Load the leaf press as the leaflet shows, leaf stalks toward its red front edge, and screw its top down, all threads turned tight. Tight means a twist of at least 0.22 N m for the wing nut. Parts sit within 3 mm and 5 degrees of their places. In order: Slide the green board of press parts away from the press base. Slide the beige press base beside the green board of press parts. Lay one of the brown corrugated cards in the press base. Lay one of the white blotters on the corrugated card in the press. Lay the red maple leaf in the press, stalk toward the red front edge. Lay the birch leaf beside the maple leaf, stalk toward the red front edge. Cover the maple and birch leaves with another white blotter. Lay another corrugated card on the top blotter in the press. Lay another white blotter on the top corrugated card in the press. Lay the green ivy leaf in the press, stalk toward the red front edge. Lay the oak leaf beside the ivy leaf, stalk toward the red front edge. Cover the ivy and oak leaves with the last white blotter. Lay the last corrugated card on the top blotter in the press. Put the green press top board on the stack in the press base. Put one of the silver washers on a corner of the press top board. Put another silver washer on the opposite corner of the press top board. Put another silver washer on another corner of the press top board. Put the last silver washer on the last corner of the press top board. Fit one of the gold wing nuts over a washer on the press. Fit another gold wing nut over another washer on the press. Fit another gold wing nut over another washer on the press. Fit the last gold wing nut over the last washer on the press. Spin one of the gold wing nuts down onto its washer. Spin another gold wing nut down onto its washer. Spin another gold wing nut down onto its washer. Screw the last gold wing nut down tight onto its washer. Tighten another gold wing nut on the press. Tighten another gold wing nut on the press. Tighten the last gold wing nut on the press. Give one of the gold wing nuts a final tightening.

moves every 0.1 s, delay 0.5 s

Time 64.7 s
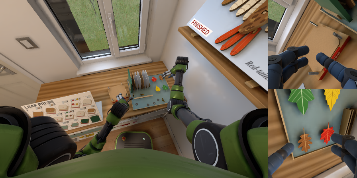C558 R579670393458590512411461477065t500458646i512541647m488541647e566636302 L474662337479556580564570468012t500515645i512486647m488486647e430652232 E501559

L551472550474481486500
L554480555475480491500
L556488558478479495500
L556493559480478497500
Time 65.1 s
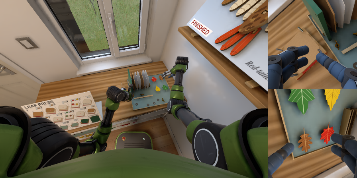C558 R579670393458590512411461477065t500458646i512541647m488541647e566636302 L488649346495583556591527468013t500515645i512486647m488486647e445654256 E501559

L556498559481478499500
L555503559482477499500
L551514556484478500500
L544524551486478500500
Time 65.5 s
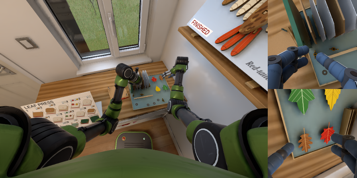C558 R579671393458590512411461477065t500458646i512541647m488541647e566636301 L507643363494596529598511485013t500515645i512486647m488486647e461644287 E501559

L530524536491484500500
L516516519
hold
hold
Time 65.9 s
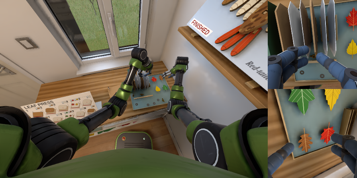C558 R579671393458590512411461477065t500458646i512541647m488541647e566636301 L523644380490599508599510506013t500515645i512486647m488486647e474626307 E501559

hold
L499500499501500500500
L498500503
L496500513
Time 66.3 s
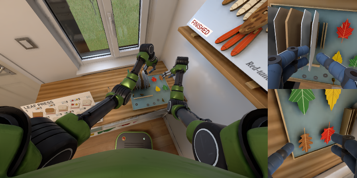C558 R579671393458590512411461477065t500458646i512541647m488541647e566636300 L531650389489599497598512519013t500515645i512486647m488486647e479616314 E501559

L494500523500500501500
L493500530
L493500533500500501500
L493499533
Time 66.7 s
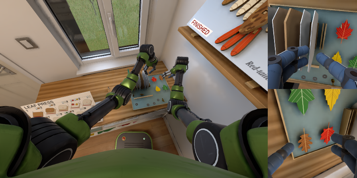C558 R579671393458590512411461477065t500458646i512541647m488541647e566636301 L531650390489599498598511519013t500515645i512486647m488486647e479616315 E501559

L493499531501500501500
L494499527
L494499524
L495499518
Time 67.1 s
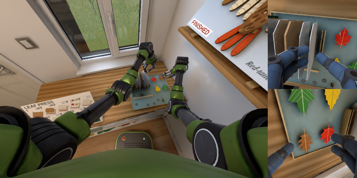C558 R579671393458590512411461477065t500458646i512541647m488541647e566636301 L529650400487599497597513519013t500515645i512486647m488486647e479608321 E501559

L496498510
hold
hold
L497499497500500500500
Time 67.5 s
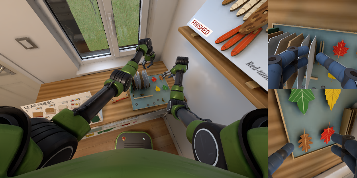C558 R579671393458590512411461477065t500458646i512541647m488541647e566636301 L528651410486599498597514519013t500515645i512486647m488486647e480593328 E501559

hold
hold
hold
L500490490499500500500
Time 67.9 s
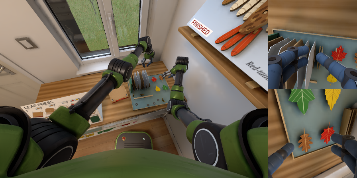C558 R579671393458590512411461477065t500458646i512541647m488541647e566636301 L527651412487599498597514519013t500515645i512486647m488486647e481582332 E501559

L502481484498500499500
L504475478497501499500
L503478471498501498500
L504486463500500497500
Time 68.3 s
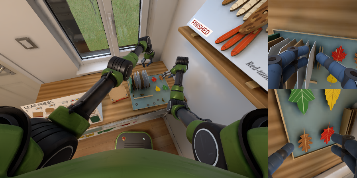C558 R579671393458590512411461477065t500458646i512541647m488541647e566636301 L527651412486599498597514519013t500515645i512486647m488486647e481580332 E501559

L502502453502500496500
L501519447503499496500
L499525453502499497500
L499519469
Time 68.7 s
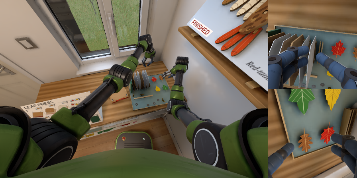C558 R579671393458590512411461477065t500458646i512541647m488541647e566636300 L529644407488599496598513518013t500515645i512486647m488486647e480593328 E501559

hold
hold
hold
hold
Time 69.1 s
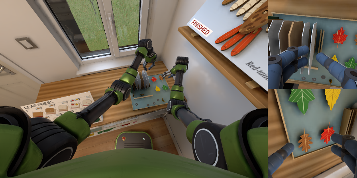C558 R579670393458590512411461477065t500458646i512541647m488541647e566636301 L530648392492600499598508519013t500515645i512486647m488486647e477616316 E501559

hold
hold
L498499499
hold
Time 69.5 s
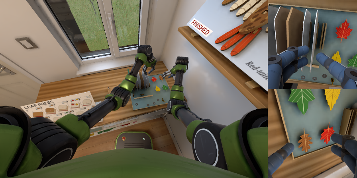C558 R579671393458590512411461477065t500458646i512541647m488541647e566636301 L530650389493600499598508519013t500515645i512486647m488486647e477619313 E501559

hold
L499502500
L499504501
L499509501
L499512501
L499515500
L499515499
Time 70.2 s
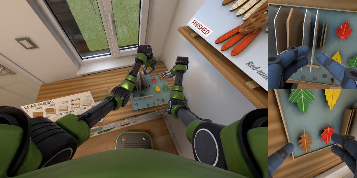C558 R579671393458590512411461477065t500458646i512541647m488541647e566636301 L529650389493600499598508519013t500515645i512486647m488486647e477619313 E501559

L499511498
hold
hold
hold
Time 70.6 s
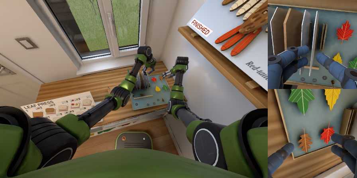C558 R579671393458590512411461477065t500458646i512541647m488541647e566636301 L529655390492600498598508519013t500515645i512486647m488486647e476619313 E501559

L498501499
hold
Lt500495500i500504500m500504500
hold
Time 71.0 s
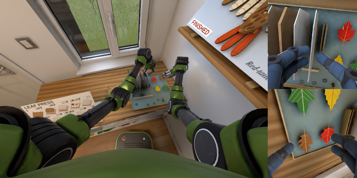C558 R579671393458590512411461477065t500458646i512541647m488541647e566636301 L530657389492600499598508519012t500515645i512487646m488487646e476620313 E501559

Li500504500m500504500
Lt500495500i500504500m500504500
Lt500495500i500504500m500504500
Lt500495500i500504500m500504500
Lt500499500i500499500m500499500
Lt500496498i500503499m500503499
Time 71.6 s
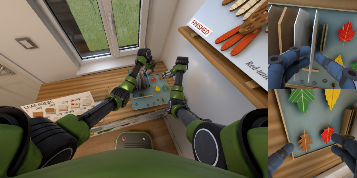C558 R579671393458590512411461477065t500458646i512541647m488541647e566636301 L529657389492600498598508519003t500511645i512490646m488490646e476620313 E501559

Lt500492496i500506497m500506497
Lt500490494i500508496m500508496
L499494499t500491495
L499483499t500491496i500508497m500508497
L500472499501500497500
L501464499502500494500
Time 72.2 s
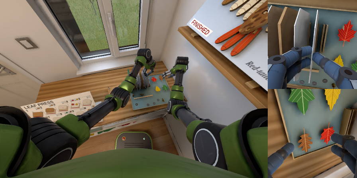C558 R579671393458590512411461477065t500458646i512541647m488541647e566636301 L529657389492600498598508519000t500507645i512493646m488493646e476620313 E501559

L501458499504500491500
L502450500507501492500
L501441500510502497500
L499433499514503504500
L493429496517503512500
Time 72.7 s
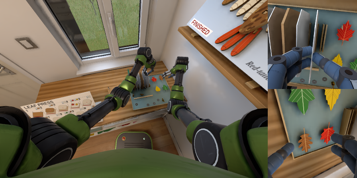C558 R579671393458590512411461477065t500458646i512541647m488541647e566636301 L530651389494600499598506519000t500507645i512493646m488493646e476619313 E501559

L483431494520504518500
L474441492521505522500
L466455490521506524500
L462473488520508526500
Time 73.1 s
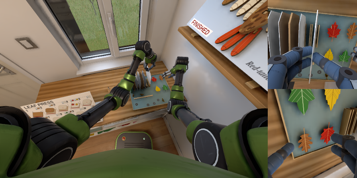C558 R579671393458590512411461477065t500458646i512541647m488541647e566636301 L531635390501600508598498518000t500507645i512493646m488493646e477618314 E501559

L458490486520509526500
L456504484519511527500
L453517482517511526500
L450528479513512526500
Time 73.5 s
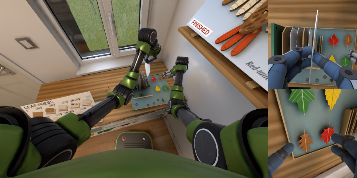C558 R579671393458590512411461477065t500458646i512541647m488541647e566636301 L525613389484594531598513514000t500507645i512493646m488493646e482615313 E501559

L446538476509513526500
L444544474504514525500
L444548471501515523500
L448550468499516522500
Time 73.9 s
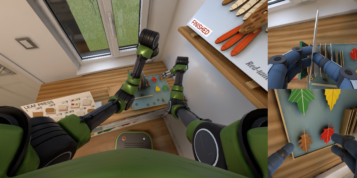C558 R579671393458590512411461477065t500458646i512541647m488541647e566636301 L511609386464576554592537510000t500507645i512493646m488493646e481625304 E501559

L452553464499516522500
L456553460500517522500
L459552456501517523500
L464550454501518523500
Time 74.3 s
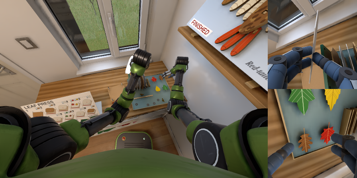C558 R579671393458590512411461477065t500458646i512541647m488541647e566636301 L491623378454556568577564499000t500507645i512493646m488493646e469641289 E501559

L470549454500518525500
L476548455498518527500
L479547456496518528500
L484538463496515524500
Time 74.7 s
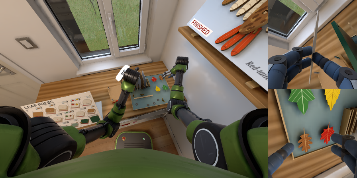C558 R579671393458590512411461477065t500458646i512541647m488541647e566636301 L477638368455546576560579487000t500507645i512493646m488493646e453652266 E501559

L490523477497509515500
hold
L499502497
L499500499499500500500
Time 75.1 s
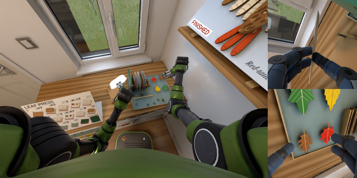C558 R579670393458590512411461477065t500458646i512541647m488541647e566636302 L468654353461534585531593477000t500507645i512493646m488493646e437654243 E501559

hold
L499499499
hold
L499501500
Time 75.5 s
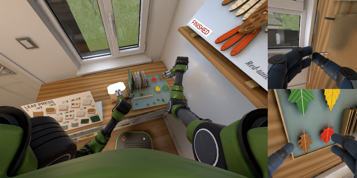C558 R579670393458590512411461477065t500458646i512541647m488541647e566636302 L465662346464530589511595472000t500507645i512493646m488493646e431653236 E501559

L499503501500501500500
L499510502501501500500
L499517501
L499523501503500500500
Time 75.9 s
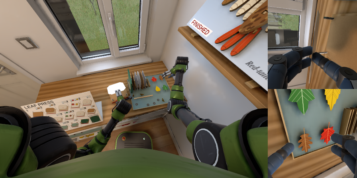C558 R579670393458590512411461477065t500458646i512541647m488541647e566636302 L465662346465531588511595472000t500507645i512493646m488493646e431653236 E501559

L499525500503500501500
L499525500503500501500
L499524499503500501500
L499521499
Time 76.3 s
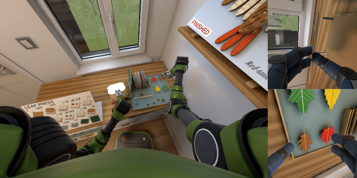C558 R579671393458590512411461477065t500458646i512541647m488541647e566636301 L464665347465530589511595472000t500507645i512493646m488493646e431653235 E501559

L500517498502500501500
L500514498
L501512498
L500508498
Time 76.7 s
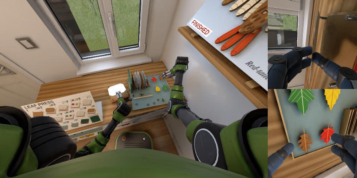C558 R579671393458590512411461477065t500458646i512541647m488541647e566636301 L464673347465527590510596475000t500507645i512493646m488493646e429652234 E501559

hold
hold
hold
R481504507497500491500t500499500i500501500m500501500 L499501499503500501500t500494497i500507497m500506497
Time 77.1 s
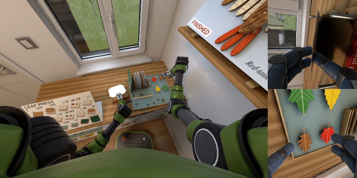C558 R579671393458590512411461477065t500458646i512541647m488541647e566636302 L464679347464525590509597477000t500507645i512493646m488493646e429652233 E501559

R462509514494501482500 L499502499506500502500t500498499i500502499m500502499
R445514520492501474500 L499503499508500503500t500501500i500499500m500499500
R441517520492501472500 L499503499508500503500t500502500i500498500m500498500
R444524516493500475500 L499503498508500503500t500503500i500496500m500496500
R451528513495500479500 L500503497508500503500t500504500i500496500m500496500
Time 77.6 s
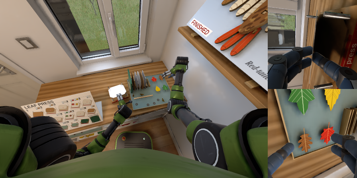C558 R579671393458590512411461477065t500458646i512541647m488541647e565636302 L464680347464525590509597477000t500507645i512493646m488493646e428652233 E501559

R468522507497500486500 L502501495506501503500t500506500i500495500m500495500
R484512503 L504500491
L507495485
L508491479500500498500
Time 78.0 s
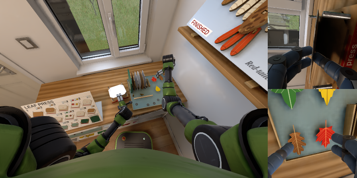C558 R561677400487599502403488481067t500458646i512541647m488541647e552631310 L464681346463515592506599486001t500509645i512491646m488491646e427652232 E501559

L507486476495500491500i500499500
L503483475490499482500
L501482475485499474500
L502482474483499468500
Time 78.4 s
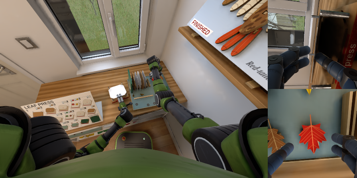C558 R553683402500600499402500481067t500458646i512541647m488541647e545627313 L465681344464509593503600491011t500515645i512487646m488487646e425651232 E501559

L504486472482497464500
L506491470482494463500
L508497469482490464500
L509502469481487465500
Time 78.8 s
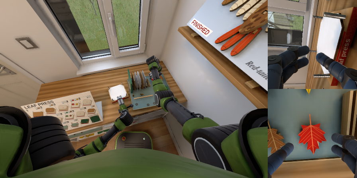C558 R553683402500600499402499481067t500458646i512541647m488541647e545627313 L467677337465520592515598485012t500515645i512486646m488486646e420649229 E501559

R500499499 L510505469480484467500
L510508468480483467500
L511509468479482469500
L512511468478481469500
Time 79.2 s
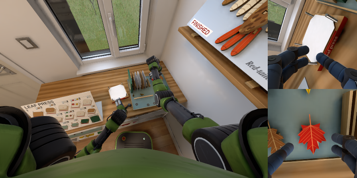C558 R553683402499600499402499481067t500458646i512541647m488541647e545627313 L468674328476551583553579467012t500515645i512486646m488486646e419647220 E501559

L513511469478480470500
L513513469478480470500
L514514470477480471500
L514515470477480471500
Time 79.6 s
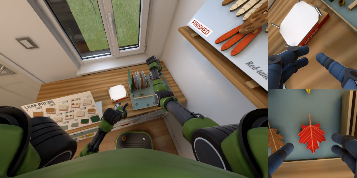C558 R553683402499600499402499481067t500458646i512541647m488541647e545627313 L472677315489578562586539466012t500515645i512486646m488486646e421645213 E501559

L514515472476479472500
L514517473476479472500
L514519477476479473500
L514522480475479473500
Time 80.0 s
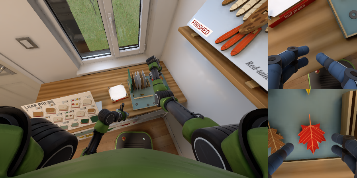C558 R553683402499600499402499481067t500458646i512541647m488541647e545627313 L476681306504591541598505480012t500515645i512486646m488486646e426642206 E501559

L513525485475480473500
L511526489476481475500
L508519494483486482500
L504510497
